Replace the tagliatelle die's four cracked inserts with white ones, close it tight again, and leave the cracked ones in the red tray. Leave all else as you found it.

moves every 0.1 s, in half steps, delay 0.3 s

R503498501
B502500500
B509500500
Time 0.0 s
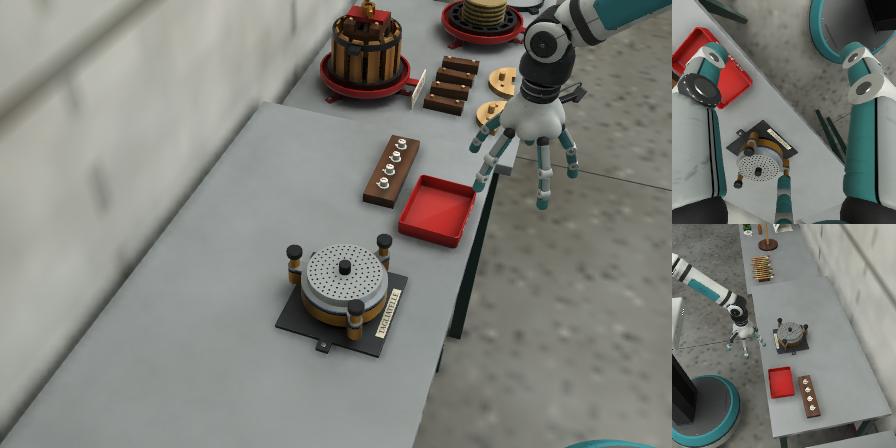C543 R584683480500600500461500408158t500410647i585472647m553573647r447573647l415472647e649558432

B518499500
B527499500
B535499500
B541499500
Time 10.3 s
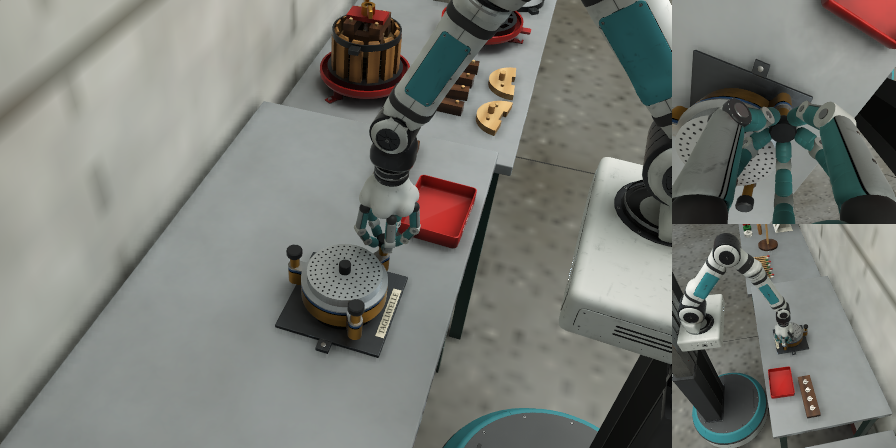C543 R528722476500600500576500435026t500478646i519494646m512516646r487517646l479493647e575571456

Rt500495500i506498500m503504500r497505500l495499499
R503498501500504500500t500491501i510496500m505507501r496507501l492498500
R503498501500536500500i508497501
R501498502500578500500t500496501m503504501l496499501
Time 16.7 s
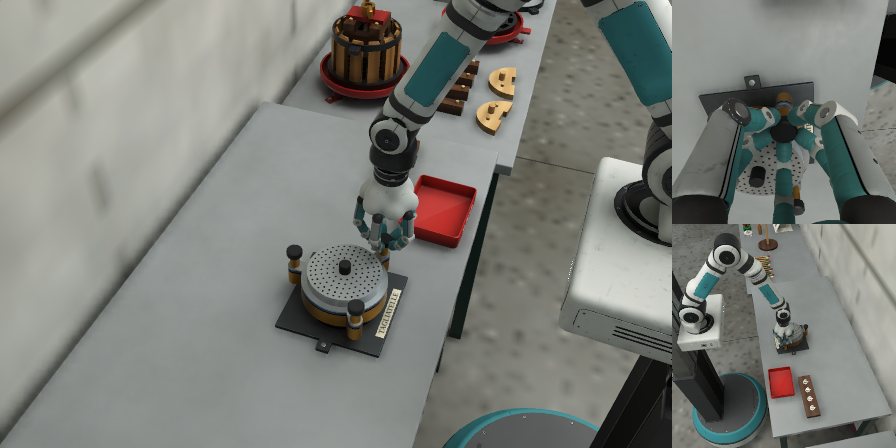C543 R528722475500600500536500407023t500480645i519494646m511516645r489516645l481494646e575571456

Rm501500500r500501500l500500499
R503498501t500500499i500500499m501500499l500500499
R503498501500500500500t500497499i503499499m503502499r499502499l498500499
Rt500492500i508497500m505506500r496507500l492498500
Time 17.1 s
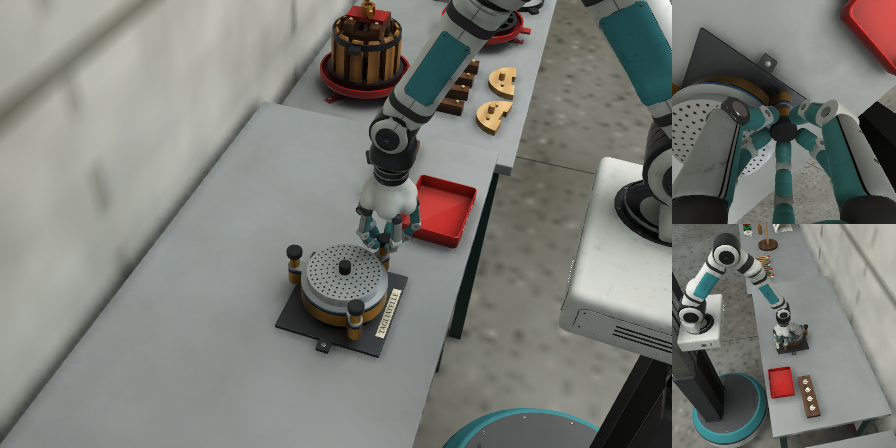C543 R528722475500600500581500441028t500478646i521494646m511518646r487517646l479493646e575571456

R503498501500516500500t500491501i508497501m505506501r495508500l491498500
R503498501500558500500t500495501m504505502r496506501l494498501
R503498501500592500500
R503498501500604500500
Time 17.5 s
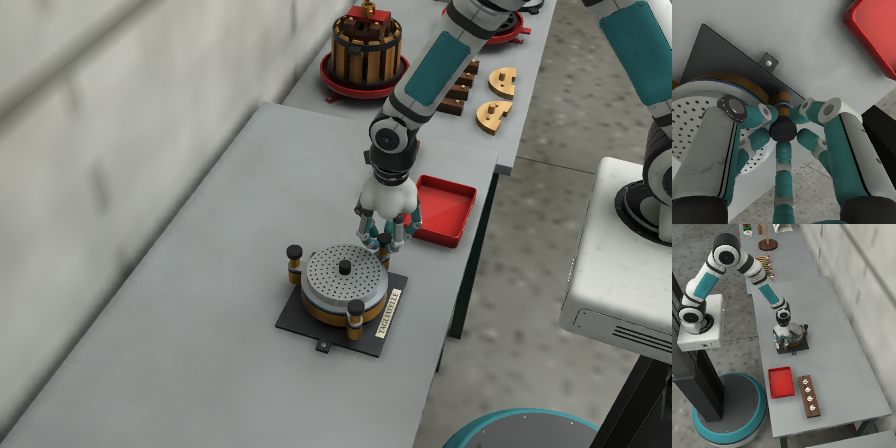C543 R528722476500600500581500441037t500472646i525492645m515521645r485521646l475492646e575571456

R503498501500606500500m501501500
R503498501500606500500
R503498501500606500500
R502498499500606500500
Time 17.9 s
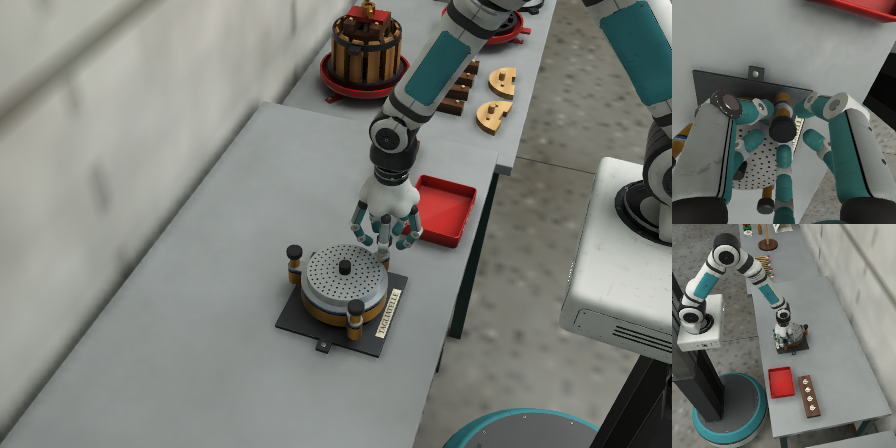C543 R528722476500600500527500404045t500469646i529491646m518524647r482525646l470490647e575571456

R502500499500606500500
R503500501500606500500
R501498502500606500500
R501498502500608500500
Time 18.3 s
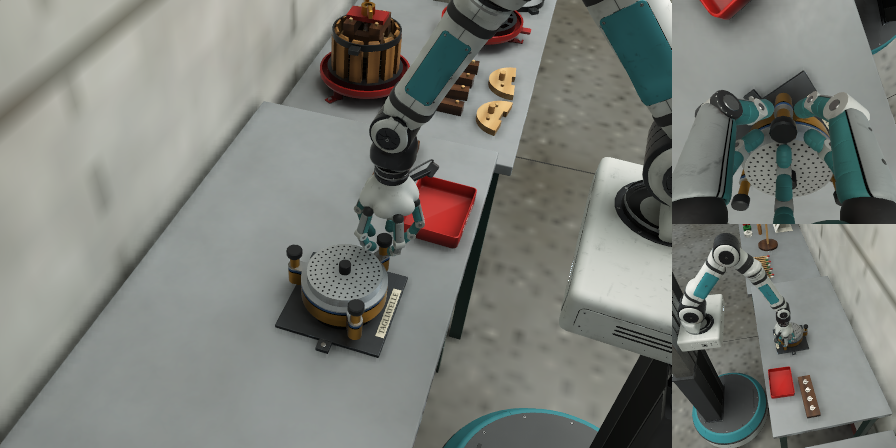C543 R528722475500600500451500413046t500469646i529491646m518525646r482525646l470490647e575571456

R503498501500608500500
R503498501500606500500
R503498501500606500500
R503498501500606500500
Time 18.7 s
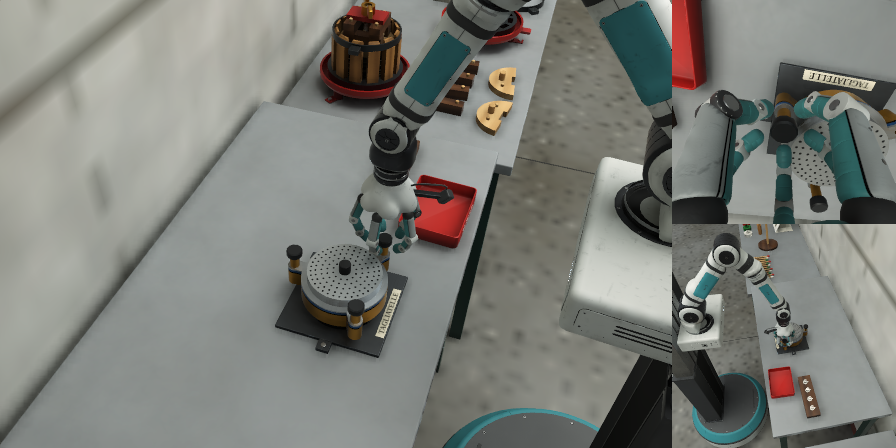C543 R528722475500600500403500474046t500469646i529491646m518525646r482525646l470490647e575571456

R503498501500606500500
R503498501501606502500
R503498501501606502500
R503498501500606500500
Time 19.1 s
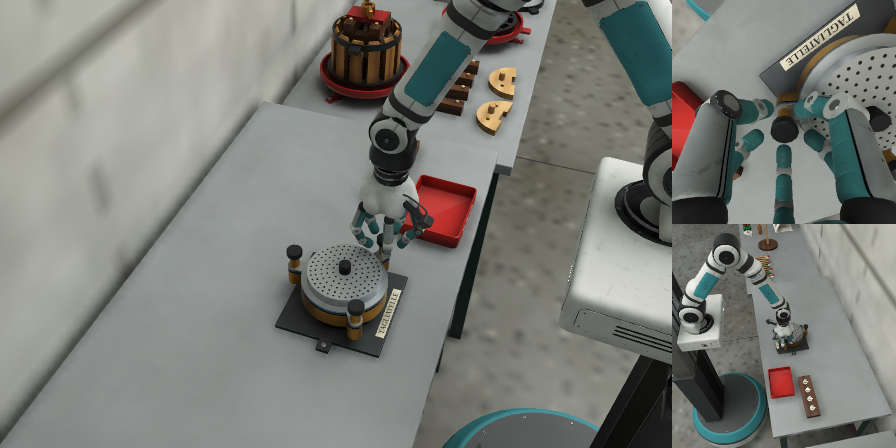C543 R528722475500600500414500550046t500469646i529491646m518525646r482525646l470490647e575571456

R503498501500606500500
R503500501500606500500
R503500501500606500500
R503498501500608500500
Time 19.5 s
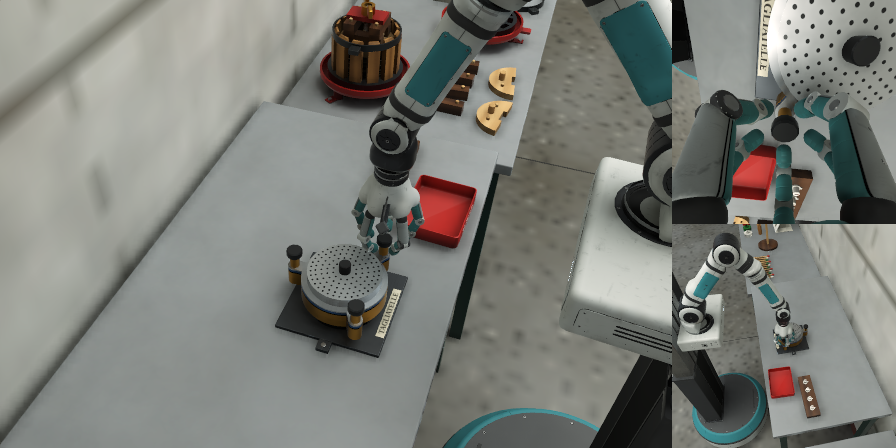C543 R528722475500600500475500597046t500469646i529491646m518525646r482525646l470490647e575571456

R503498501501608502500
R503498501501606502500t500502500i499500500m499499500r501499500l502501500
R503498501500606500500t500505500i495501500m497496500r503496500l505502500
R501498502500606500500t500508500i492502500m495493500r505493500l508503500
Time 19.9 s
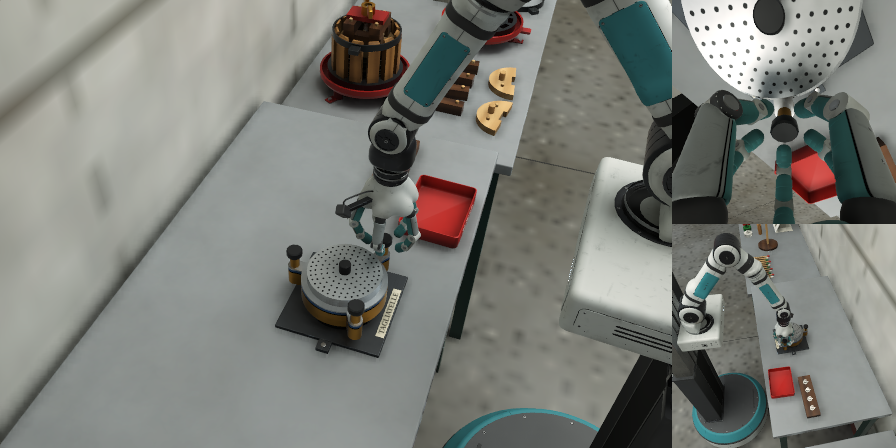C543 R528722475501600500552499586046t500469646i529491646m518525646r482525646l470490647e575571456

R503498501500606500500t500510500i490503500m494491500r506491500l510503500
R503498501500602500500t500505498i493503497m495493497r505494497l508503497
R503498501501566502500t500499500i500501500m499499500r500499500l501500500
R503498501501518502500t500502499i498501499m499499499r501498499l503500499
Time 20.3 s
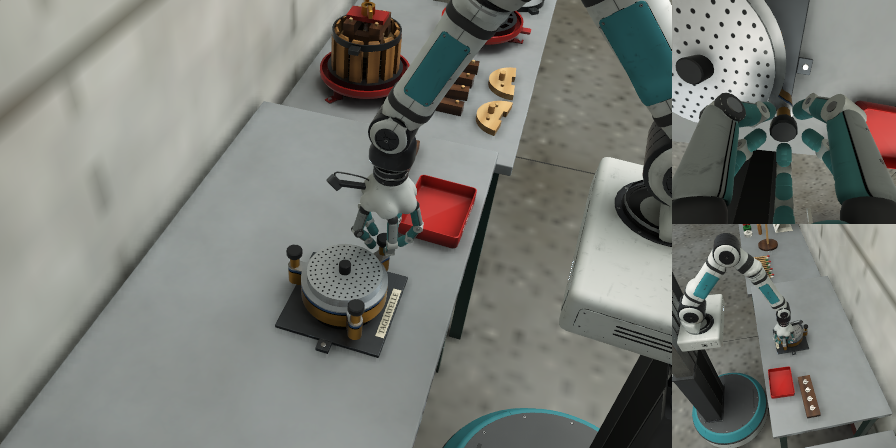C543 R528722476501600500597499524035t500475646i524492647m515521647r485521647l476492647e575571456

R503498501500462500500t500510496i488504494m492490494r507489494l514503493
R503498501500420500500t500515493i481506490m488484490r512484490l520506489
R503498501500398500500t500514493r512485490l519507489
R503498501500394500500t500516492i479506488m488483488r513483488l521508487
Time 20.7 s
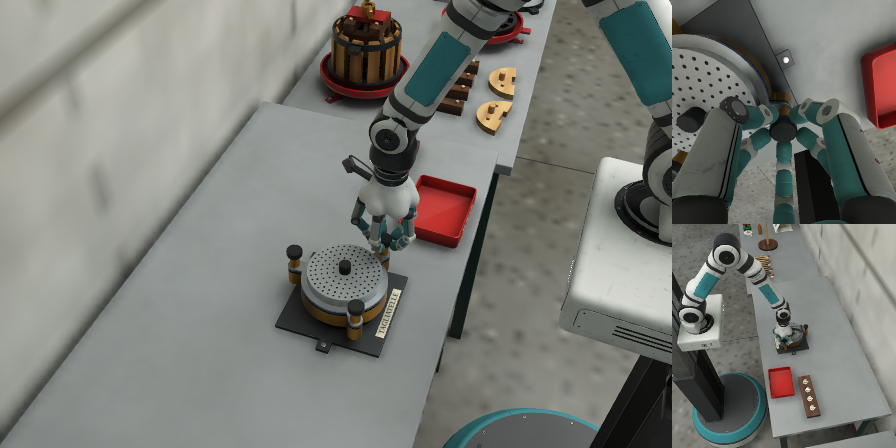C543 R528722475500600500599500490028t500478646i521493646m513517646r487517646l479493647e575571456

R503498501500394500500t500518490i476507485m486480485r515481485l524509484
R503498501500394500500t500520489i474508483m485478483r516478483l527510482
R503496501500392500500
R503496501500392500500
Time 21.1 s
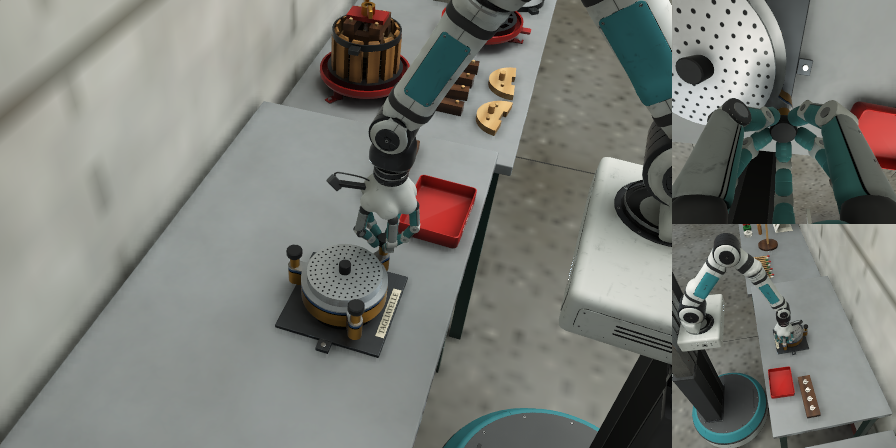C543 R528722476500600500580500559024t500480646i519494645m511516645r488516645l481494646e575571456

R503498501500394500500i474507483m484477482
R504496500499394498500
R504496500499394498500
R504498500500394500500
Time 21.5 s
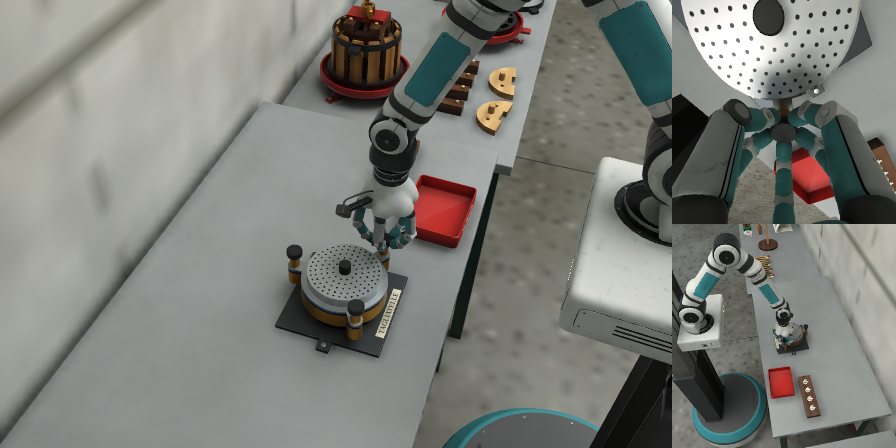C543 R528722476500600501514499599023t500480646i519494645m511516645r489516645l481494646e575571456

R504496500500394500500
R504496500500394500500
R503498501500394500500
R504498500500394500500
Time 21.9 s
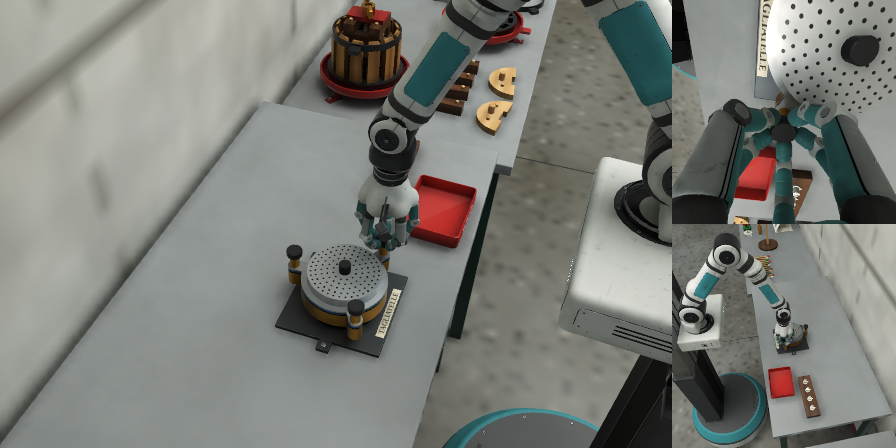C543 R528722475500600500440500580023t500480646i519494645m511516645r489516645l481494646e575571456

R504496500500392500500
R503496501500392500500
R503498501500394500500
R503498501500394500500
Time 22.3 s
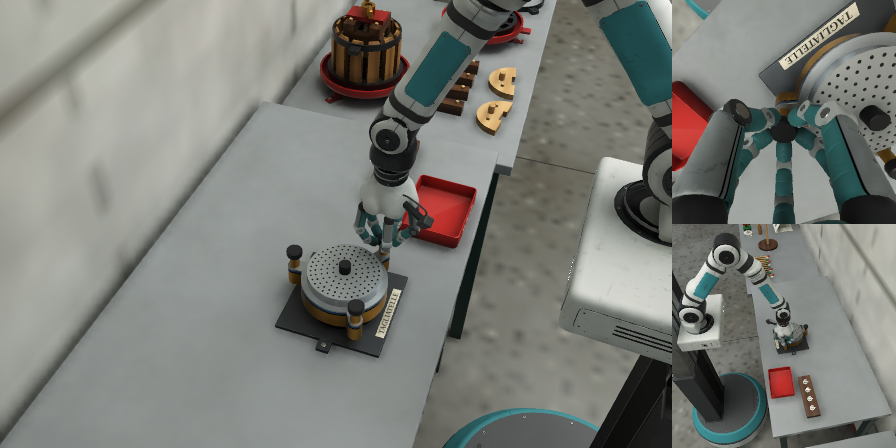C543 R528722475500600500401499513023t500480646i519495645m511516645r488516645l481494646e575571456

R503496501500394500500
R503496501500394500500
R503498501500394500500
R503496501500394500500
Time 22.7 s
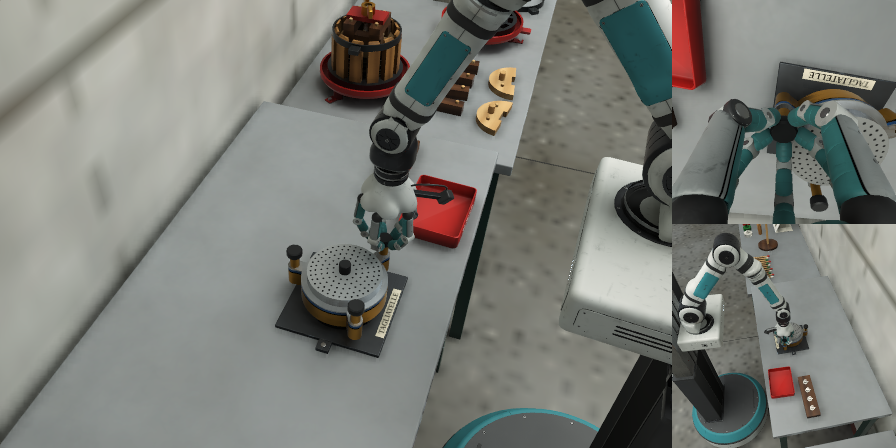C543 R528722475500600500421500439023t500480646i519495645m511516645r488516645l481494646e575571456

R503496501500394500500
R503498501500392500500
R503498501500392500500t500519489i475506484m485478483r516479483l525509483
R503496501500394500500t500509495i487503493m493489493r508489493l513505493
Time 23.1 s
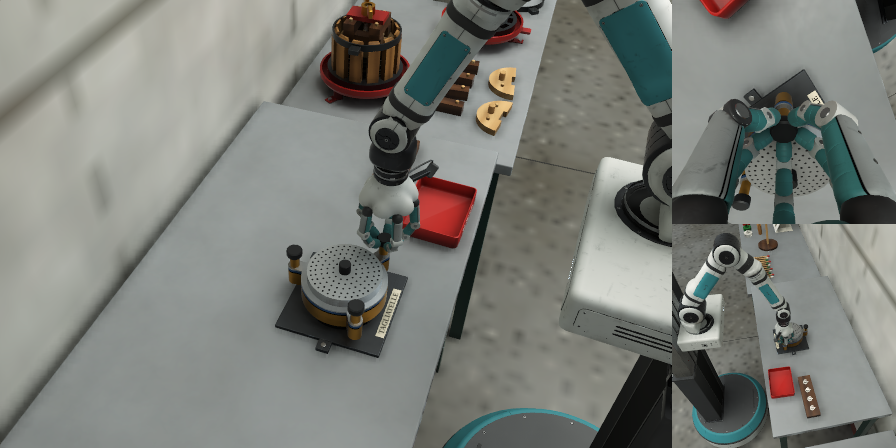C543 R528722475500600500487500401023t500480646i519494645m511516645r488516645l481494646e575571456

R503496501500394500500t500499500i499500500m499500500r500499500l501500500
R503498501500418500500i501500500m500501500r499500500l499500500
R503498501500460500500r500501500
Rt500500499i500500499m501500499r500501499l500500499
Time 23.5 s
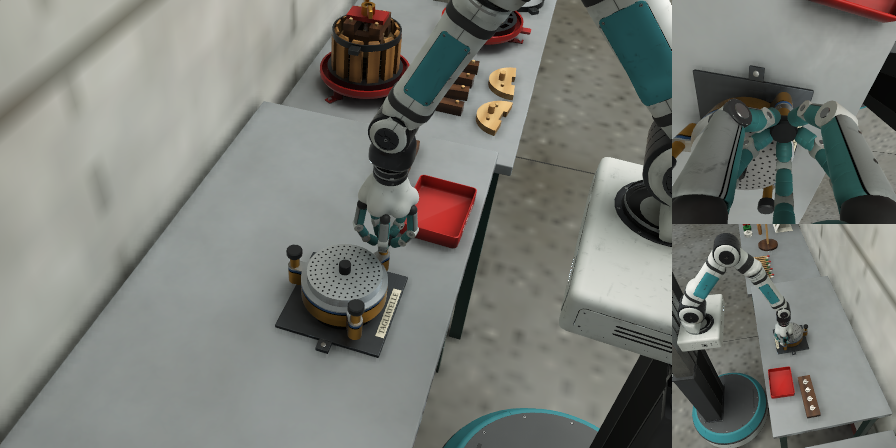C543 R528722475501600500562500421024t500480646i519494645m512516646r488516646l481494646e575571456

R503498501498498501500t500499499i501499499m501500499l499500499
Rt500495500i505498500m504504500r497504500l495499500
Rt500491500i509496500m506507500r495508500l491497500
Rt500492501i507497501m505506501r496507501
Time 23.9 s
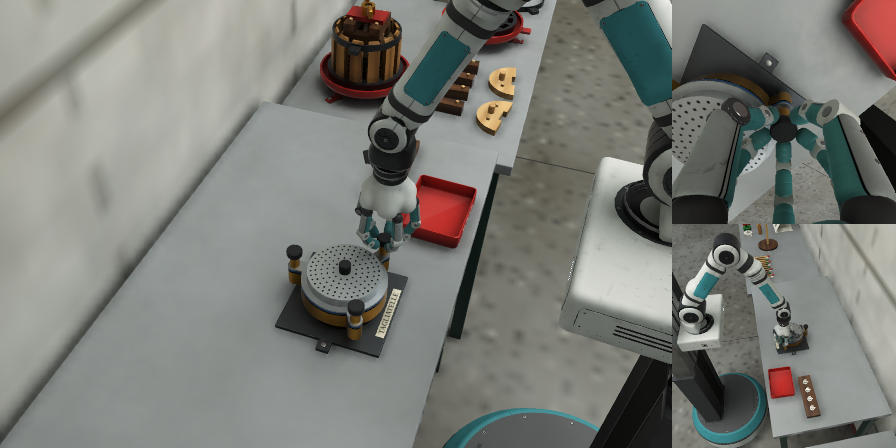C543 R528722475501600500581499442028t500478646i521494646m512518646r487518646l479493646e575571456

R503500501501502502500t500496501m503504501r497504501l496498501
R503500501501532502500
R503498501500574500500
R503498501500600500500
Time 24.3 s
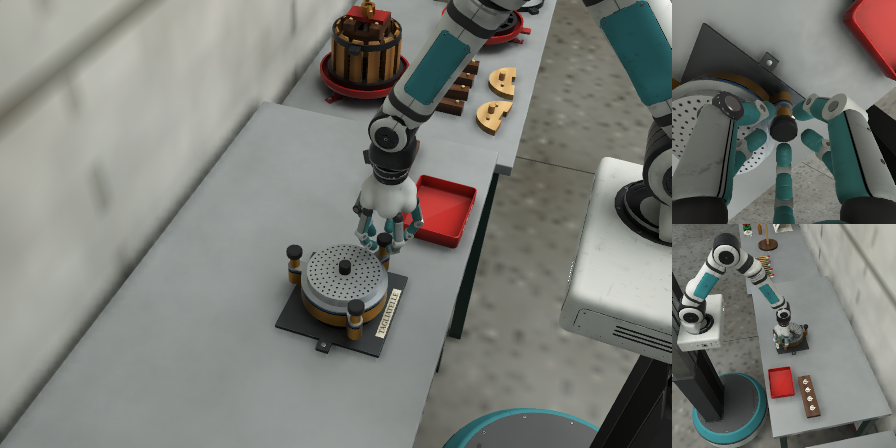C543 R528721475500600499581500442044t500469646i528491646m517524646r483524646l471491646e575571456

R503498501500606500500
R503498501500606500500
R503498501500606500500
R503498501500606500500
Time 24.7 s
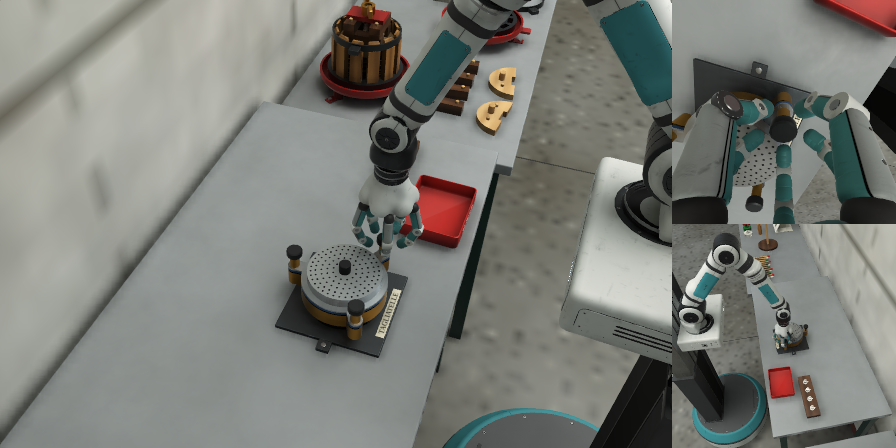C543 R528722475500600500538500408045t500469647i529491646m518525646r482525647l471490647e575571456

R503498501500606500500
R503498501500606500500
R502500499500606500500
R502500499500606500500
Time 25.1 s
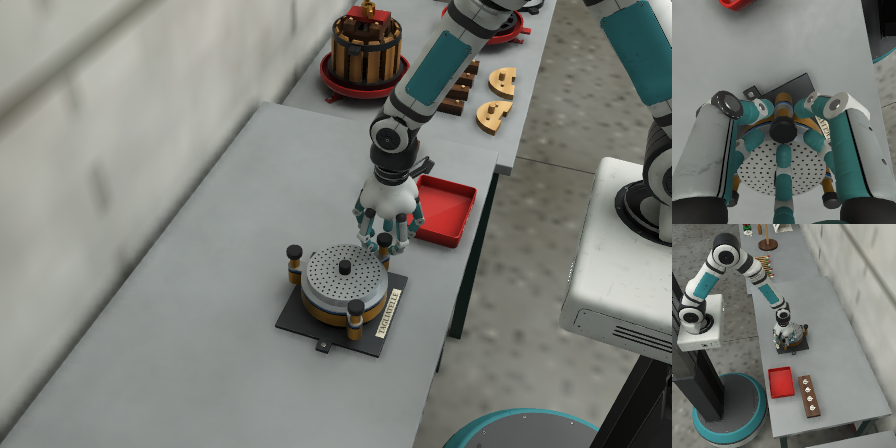C543 R528721476500600500462500408045t500469647i529491646m518525646r482525647l471490647e575570456

R501498502500608500500
R501498502500608500500
R503498501500606500500
R503498501500606500500
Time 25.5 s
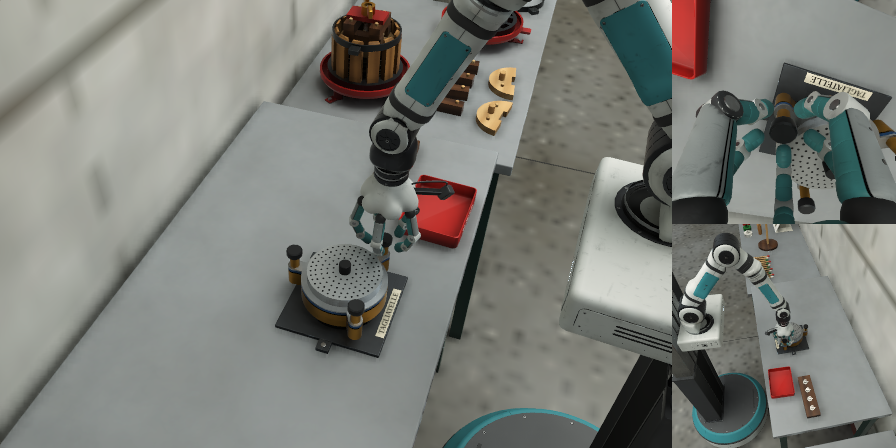C543 R528722475500600500407500462045t500469647i529491646m518525646r482525647l471490647e575571456

R503498501501606502500
R503498501501606502500
R503498501498606501500
R503498501498606501500
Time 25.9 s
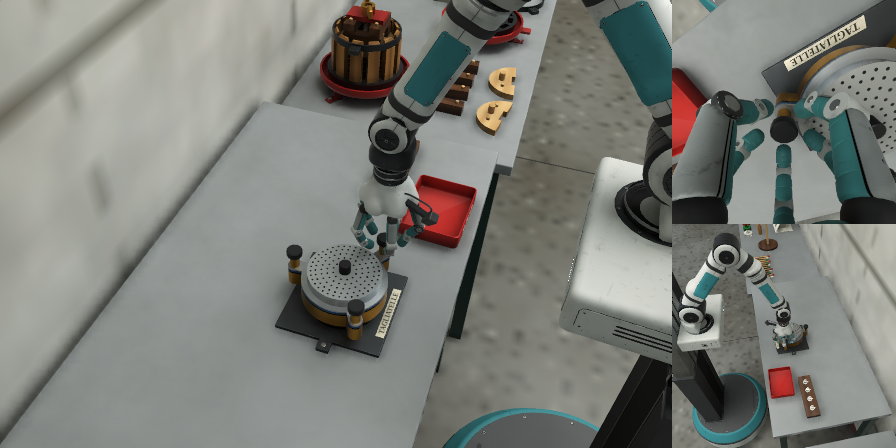C543 R528722475500600500408500540045t500469647i529491646m518525646r482525647l471490647e575571456

R504500503500606500500
R503498501500606500500
R503498501500606500500
R503498501500606500500
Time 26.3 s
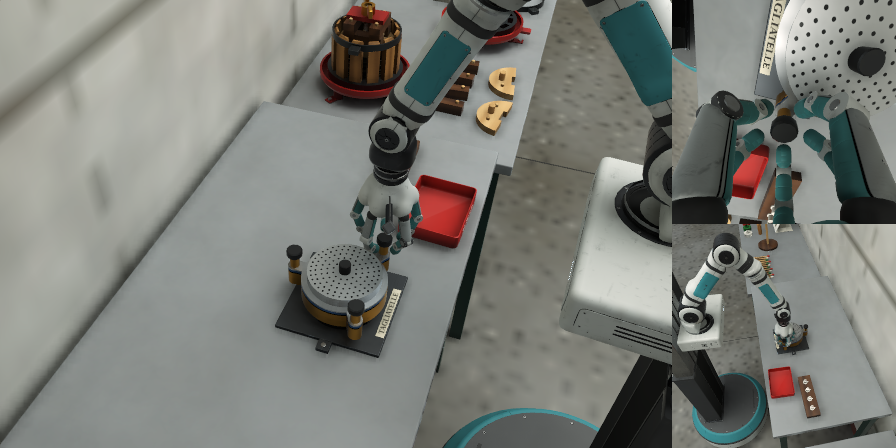C543 R528722475500600500464500593045t500469647i529491646m518525646r482525647l471490647e575571456

R503498501500608500500
R503498501500608500500
R503498501500606500500t500504500i498501501m498498500r502497500l504502500
R503498501500606500500t500508500i495502501m496495500r504495500l508503500
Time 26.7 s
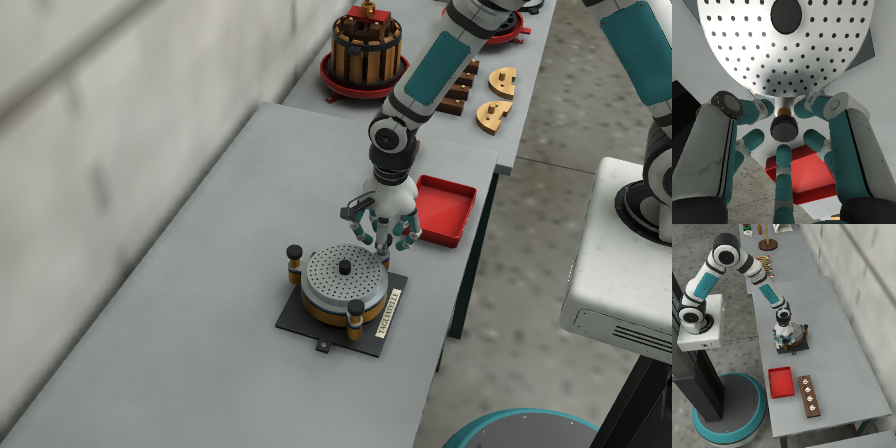C543 R528722476501600500541500591045t500469647i529491646m518525646r482525647l471490647e575571456

R503498501501606502500t500510500i491503500m494492500r506492500
R503500501501606502500t500506500i494502500m497496500r503496500l506502499
R503500501500590500500t500505500i494502500m497496500r503496500l505502500
R503498501500548500500t500504498i496501498m498497498r502497498l505501498
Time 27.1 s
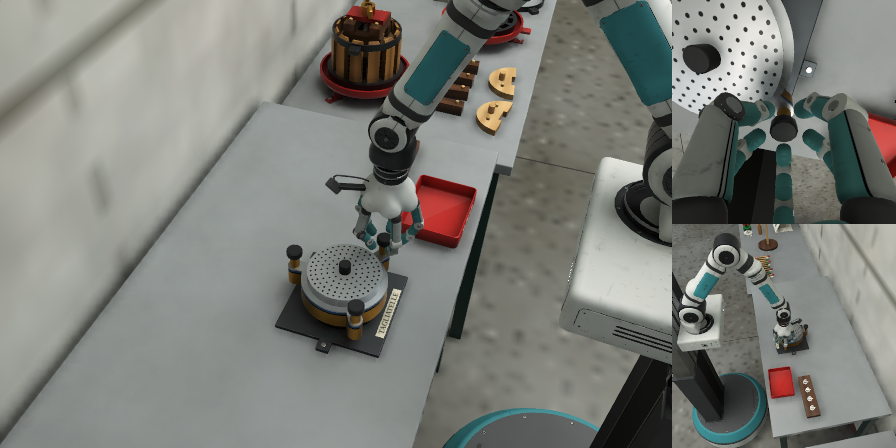C543 R528721476500600500594500535037t500475647i527492647m516522647r484522647l475492647e575571456

R503498501500496500500t500512494i486504492m491488492r509488492l515504492
R503498501500444500500t500518489i477507485m486480485r514480485l524507484
R503496501500408500500i479506486m487482487r513482487l522507485
R503496501500394500500t500515492i482505489m490485490r512485490l519506488
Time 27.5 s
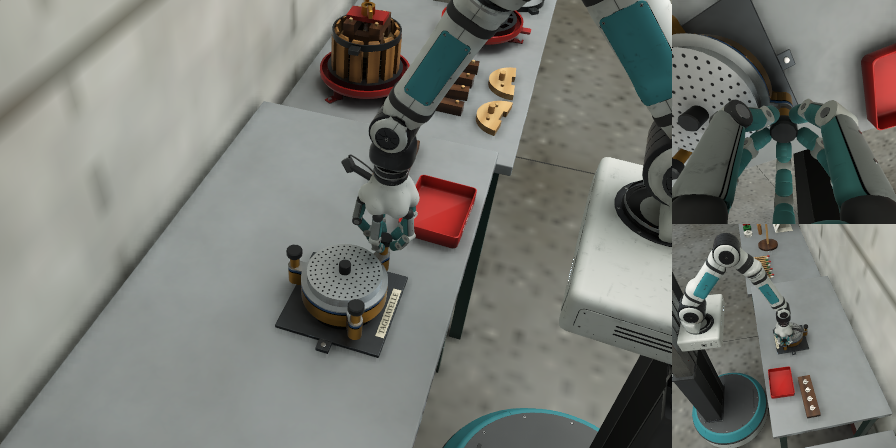C543 R528722475500600500599500486027t500479647i521493647m513517646r487517646l480494647e575571456

R503496501500394500500t500517490i479506487m488482487r513483487l522507486
R503496501500394500500t500519489i476507485m486480485r515480485l525508484
R503496501500394500500t500520488i475507484m486478484r516479484l526509482
R503496501500394500500
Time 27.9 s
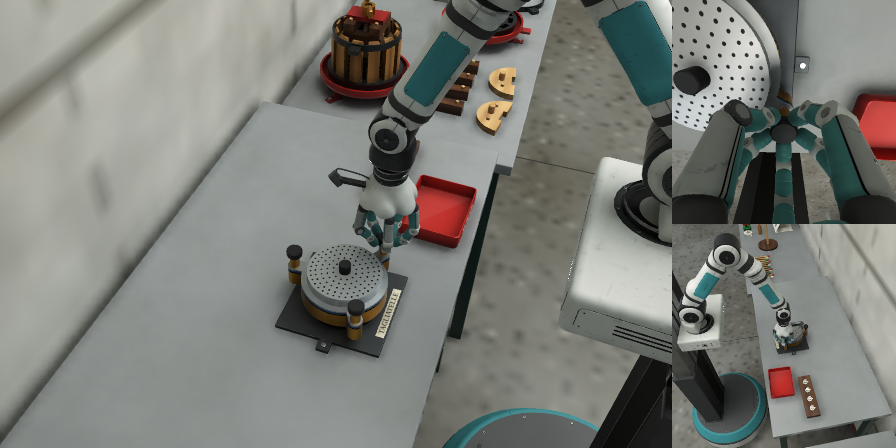C543 R528722475500600500587500550024t500480646i519494645m511516645r488516645l481494646e575571456

R503494501500394500500
R503494501500392500500
R503496501500392500500
R503496501500394500500
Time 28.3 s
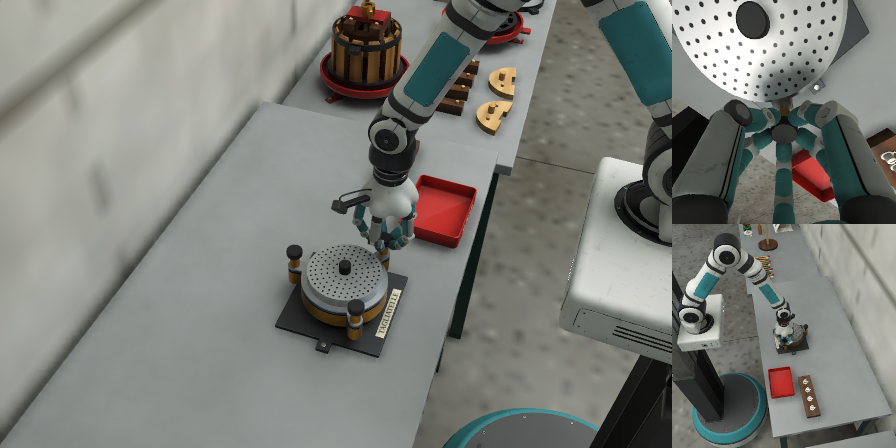C543 R528722475500600500526500597024t500480646i519494645m512516645r488516645l481494646e575571456

R503494501500394500500
R503494501500394500500
R503496501500394500500
R503496501500394500500
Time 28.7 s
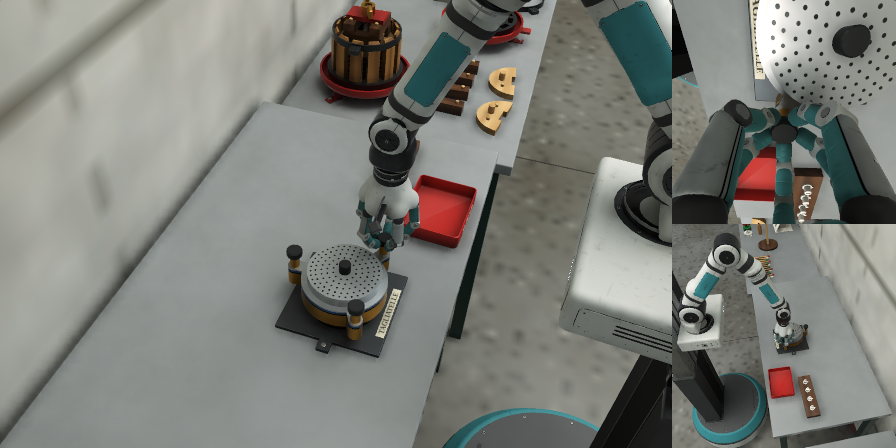C543 R528722475500600501449500586024t500480646i519494645m512516645r488516645l481494646e575571456

R503494501500394500500
R503496501500394500500
R504496500500392500500
R504494500500392500500
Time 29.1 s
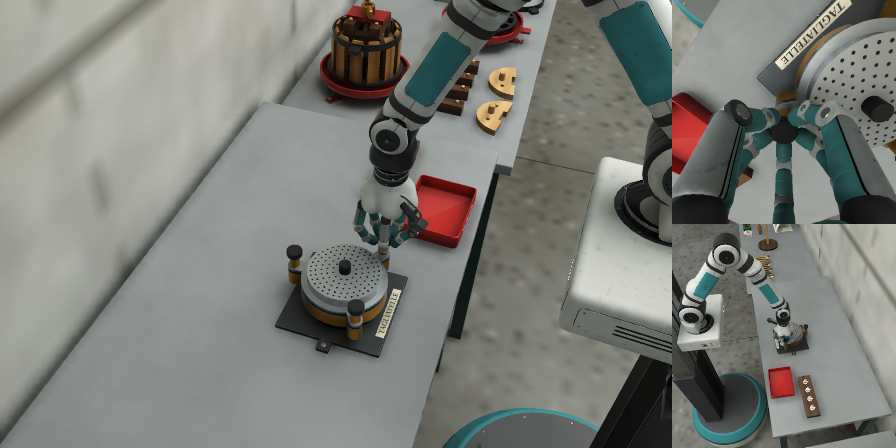C543 R528722476500600501403500525024t500480646i519494645m512516645r488516645l481494646e575571456

R503496501499394498500
R503496501499394498500
R504494500500394500500
R504494500500394500500
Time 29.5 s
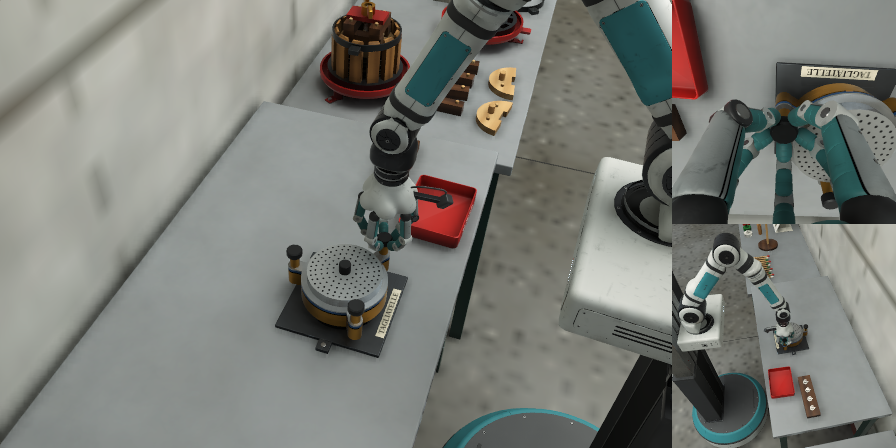C543 R528722475500600500414500448024t500480646i519494645m511516645r488516645l481494646e575571456

R504496500500394500500
R504496500500394500500i475506485l527508482
R504494500500394500500
R503494501500392500500t500515491i481504489m489483489r512484488l521506487
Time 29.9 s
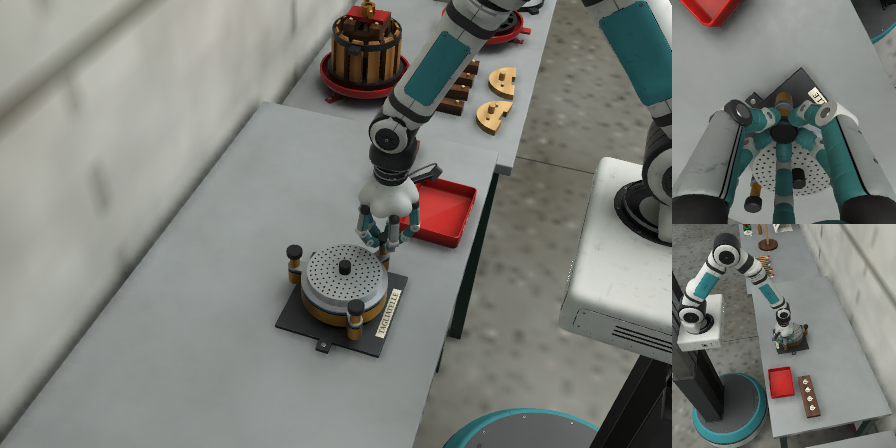C543 R528722475500600500476500403024t500480646i519494645m511516645r488516645l481494646e575571456

R503496501500392500500t500505498i493502497m496494497r504494497l507502497
R503496501500398500500t500499500i500500499m500501500r500501500l500501500
R503496501500434500500i501500500l499500500
R503496501500474500500t500500499m501500499r500501499
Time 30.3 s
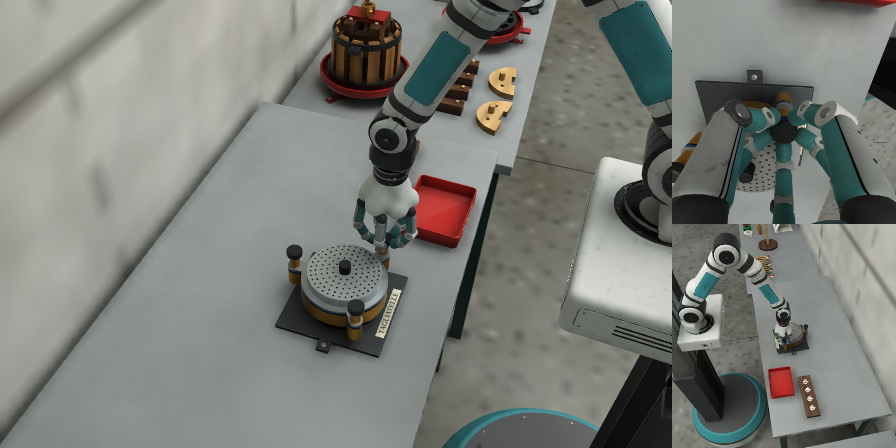C543 R528722475500600500552500415024t500480646i519494646m511516645r488516645l481494646e575571456

Rt500500499i500500499m501500499r500501499l500500499
Rt500498499i502499499m502502499r499502499l498500499
Rt500493500i507497500m505506501r496506501l493498500
R503498501498514501500t500491500i509497501m505507501r495507501l491498500
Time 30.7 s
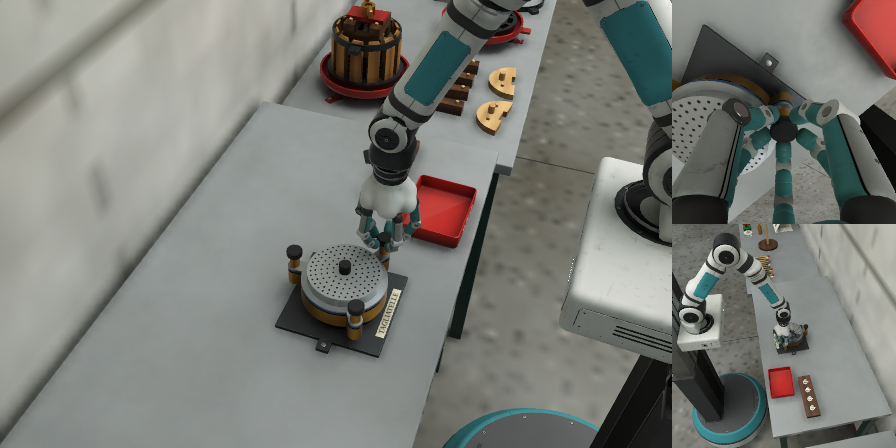C543 R528721475500600500581500442028t500478646i521494646m512518645r487518646l479493646e575570456

R503500501498552501500t500494500i506497501l493498500
R504500503500586500500i503499501m502502501l497499501
R503498501500602500500t500499501m501501501
R503498501500604500500
